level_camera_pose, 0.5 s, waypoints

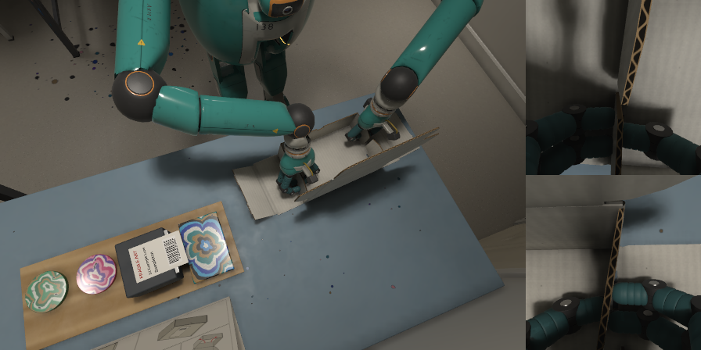R 127 730 234, 14 94 -31, -89 -1 -45, 0, tips 0 -12 130, 12 7 130, -12 3 129. L 316 728 393, 1 100 0, -89 0 -46, 0, tips 0 10 127, 12 -6 131, -12 -6 129. Base. Camera 742, 4 94 34, 100 -4 0
R532682308514594469411499455000t500500500i500500500m500500500 L579682348501600500411500454000t500500500i500500500m500500500 B500500500

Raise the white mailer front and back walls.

R532683308514594469411498454000t500512493i500486490m500492495 L579683348501600500411501454015t500507501i500491500m500491501
